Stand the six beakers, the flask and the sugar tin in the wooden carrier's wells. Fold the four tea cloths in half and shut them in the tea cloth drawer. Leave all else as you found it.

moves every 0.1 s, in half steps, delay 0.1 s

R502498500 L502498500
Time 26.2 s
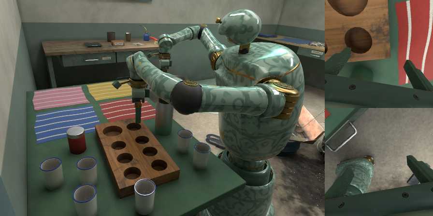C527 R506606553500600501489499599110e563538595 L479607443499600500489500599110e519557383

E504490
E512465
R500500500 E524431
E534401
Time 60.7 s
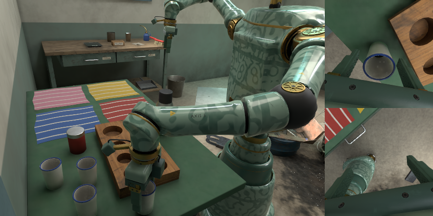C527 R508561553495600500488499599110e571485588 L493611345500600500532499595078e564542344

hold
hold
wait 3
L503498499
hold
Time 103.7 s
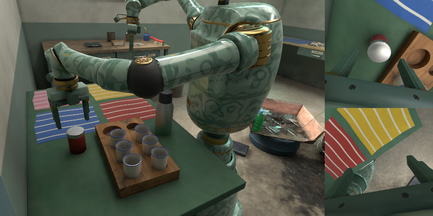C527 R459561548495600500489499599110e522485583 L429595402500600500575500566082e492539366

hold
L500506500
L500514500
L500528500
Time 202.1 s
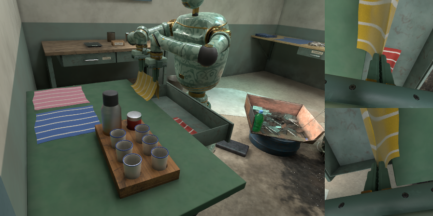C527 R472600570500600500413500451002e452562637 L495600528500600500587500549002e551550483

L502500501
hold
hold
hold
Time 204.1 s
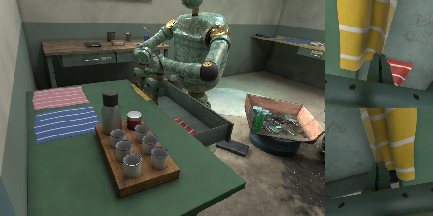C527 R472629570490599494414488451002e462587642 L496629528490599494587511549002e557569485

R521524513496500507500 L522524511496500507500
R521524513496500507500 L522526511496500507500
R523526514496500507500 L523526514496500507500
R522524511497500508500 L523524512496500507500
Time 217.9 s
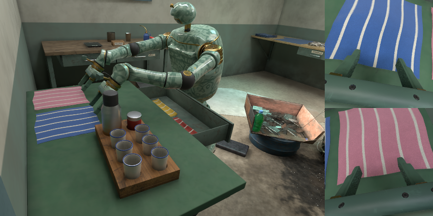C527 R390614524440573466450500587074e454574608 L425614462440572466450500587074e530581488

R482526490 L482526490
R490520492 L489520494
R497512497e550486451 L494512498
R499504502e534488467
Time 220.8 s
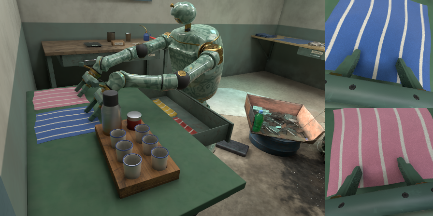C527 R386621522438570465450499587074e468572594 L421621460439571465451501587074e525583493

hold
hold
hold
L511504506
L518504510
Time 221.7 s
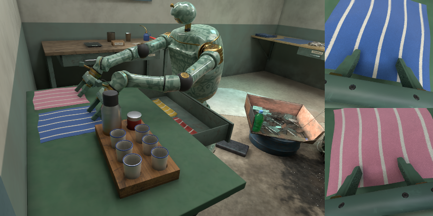C527 R386621522438570465450499587074e471572592 L423621461438570465451501587074e529584490

R500502500
Re454512537 L503504503
R507500504 L506504506
R518500510 L510504508
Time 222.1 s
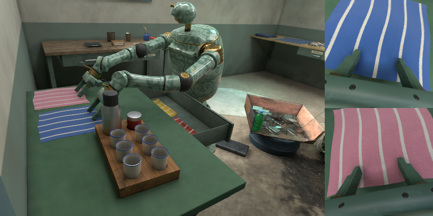C527 R386621522438571466451499587074e467573595 L423621462439570465451501587074e529584490

R525500514 L511504510
R527500513 L513504511
R520500511 L512504508
R509500505501500498500
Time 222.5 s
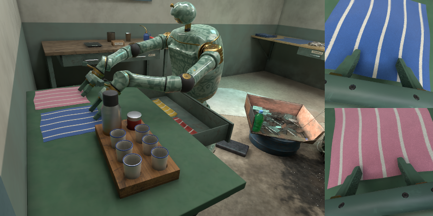C527 R390621524438570465451499587074e455575608 L425621463438570464451501587074e531585489

hold
R502500501
L503504503
hold
hold
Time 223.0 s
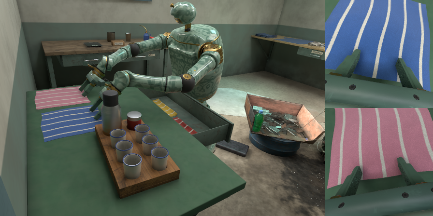C527 R391621525438571466450499587074e454575610 L426621463439570464451501587074e531585489

R504500501 L503504503
R506502502 L507504504
R509502505 L511504506
R513502506 L512504508
R516502509 L516504509
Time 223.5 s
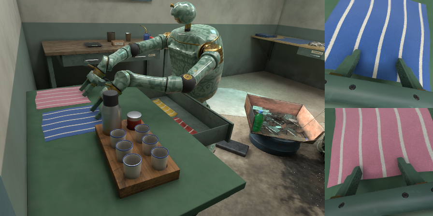C527 R392621525438571465450499587074e453575611 L426621464438570465451501587074e532586488

R520502511 L521504513
R523502512 L525504514
R527502515 L528504516
R530502516 L532504517
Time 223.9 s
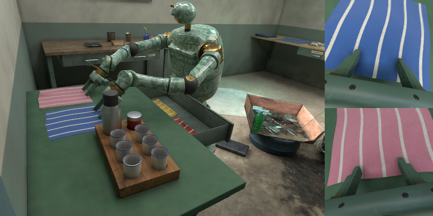C527 R395621527438571465450499587074e450576615 L430621466438570464451501587074e536587486

R532502517 L534504520
R534502518 L534504520
R534502518 L534504520
R534502518 L535504520
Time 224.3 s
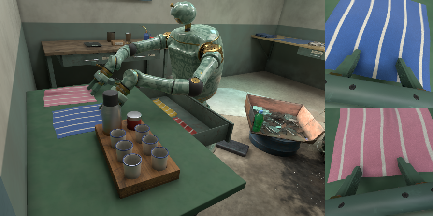C527 R401621530438571465450499587074e447577620 L436621469438570464451501587074e541588483

R534504518 L535504520
R534502518 L535504520
R534502520 L534504520
R527502515 L527504515
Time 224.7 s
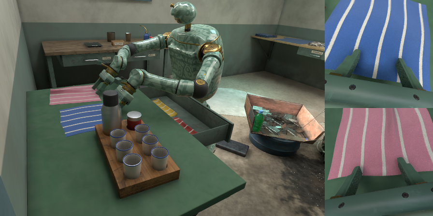C527 R408621534438570465450499587074e446578625 L442621473438570464451501587074e547589481

hold
L505504504
hold
R500498500500500500500
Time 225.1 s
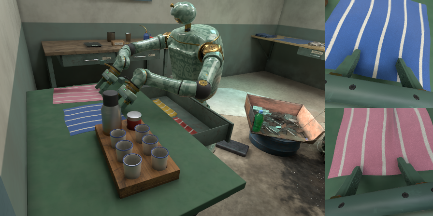C527 R411621536438571465450499587074e445579627 L445621475438570464451501587074e550589480

R502496501
R503492499
R499492496
R490494491
R485498489
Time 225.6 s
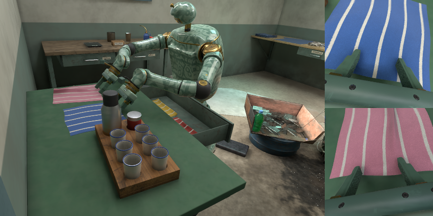C527 R411620536438571465450499587074e445578627 L445621475438570464451501587074e550589480

R482500490502500501500
R488504492
R496504494
R500504500
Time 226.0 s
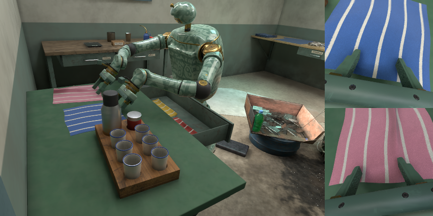C527 R408621533438571466450498587074e446578624 L445621475438570464450501587074e550589480

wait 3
R500500500
hold
hold
R500502500 L503506503
R500506500
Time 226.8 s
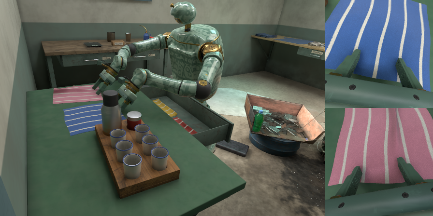C527 R408621533438571466450498587074e446578624 L445621475438570464451501587074e550589480

hold
R500508500
hold
R500506500
hold
L501508503
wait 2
R502506501
R504506501 L503506503
R508506503501498498500 L507506504
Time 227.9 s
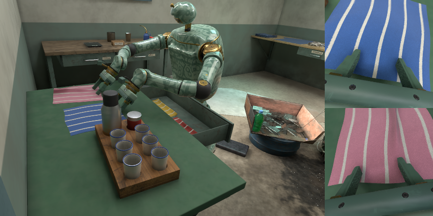C527 R408621533438570466450498587074e446579624 L446621475438570464450501587074e550589480

R513506504501496498500 L512506508
R516504508501494498500 L516506509
R522504509503494499500 L520504511
R524504510 L522504511
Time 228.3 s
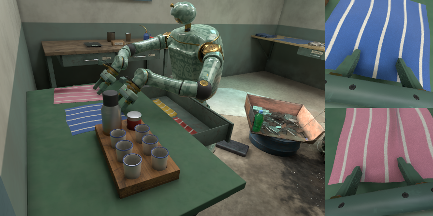C527 R409621534438570464448499586074e445579626 L447621476438570464451501587074e551589480

R528504511501496498500 L525504514
R531504514501494498500 L528506516
R535504516501494498500 L530506516
R536504518503494499500 L532506517
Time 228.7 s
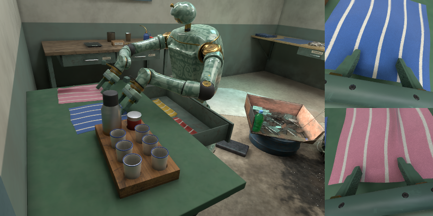C527 R414622536440570462446499584074e444580629 L451621479438570464451501587074e554590479

R537504516 L534506520
R536504518501496498500 L535506520
R538504519 L535506520
R538504519503498499500 L535506520
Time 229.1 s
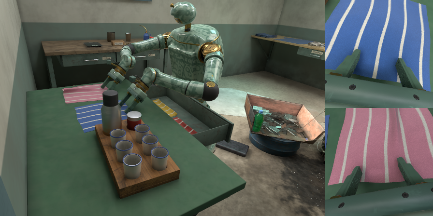C527 R420622539441570461444498583074e443581633 L457621481438570464451501587074e559590478

R538506519 L535506520
R540506520 L535506520
R540506520 L535506520
R540506520 L535506520
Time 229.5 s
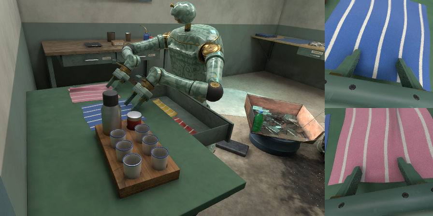C527 R427622543441570460443498582074e443582635 L464621486438570464451501587074e564590477

R540506520 L535506520
R540506520 L535506520
R540506520 L535506520
R538506519 L534506520
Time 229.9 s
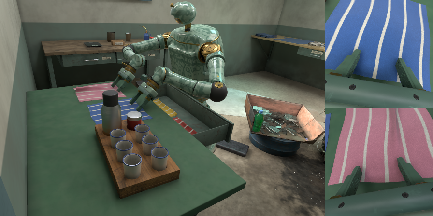C527 R434622547441570460443498582074e443583637 L469621489438570464451501587074e568589476

R538506519 L534506520
R536506518 L532506519
R532504517 L528506518
R527506513 L525506514
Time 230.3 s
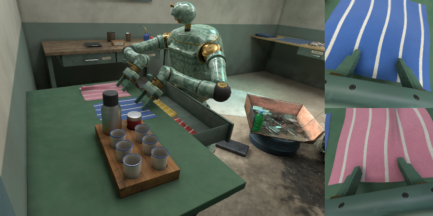C527 R441622551441570460443499582074e443584638 L476621493438570464451501587074e572589476

R523504512 L521506513
R520504509 L520506511
R516506508 L516506509
R511506506
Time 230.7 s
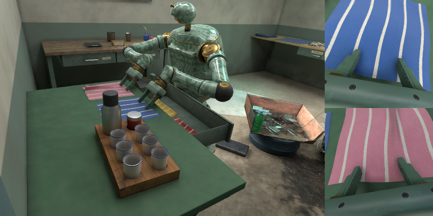C527 R445622553441570460443499582074e443585638 L480621495438570464451501587074e574589476

R509504505 L507506504
hold
hold
L505504504
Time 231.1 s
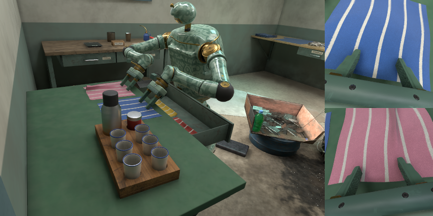C527 R446622553441570460443499582074e443585638 L481621495438570464451501587074e575588476

R504500501 L505500504
R504494501503498499497 L503494503503500497497
R501484503503498499496 L501484504501502496509
R499474504505496497500 L496472505499504496500
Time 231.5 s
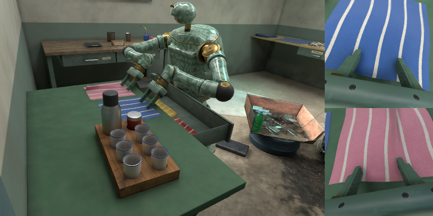C527 R447621553442571460442498582070e443585638 L481620496439571465451500587071e575588476

R492470506511492497503 L490470511499508491500
R486470510516486497500 L482470515497514484500
R483472513520482496500 L477474520497520478500
R480476516525480496500 L474476521496522475500
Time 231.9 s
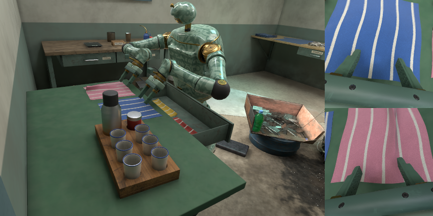C527 R444615555446575463436493577073e441580639 L478614498443576468458506590073e570586475

R478478516527478496500 L473478523494522475500
R477478518527478494500 L473480525494524475500
R477478518527478494500 L473480525496524473500
R478478516525476496500 L473480525496526475500
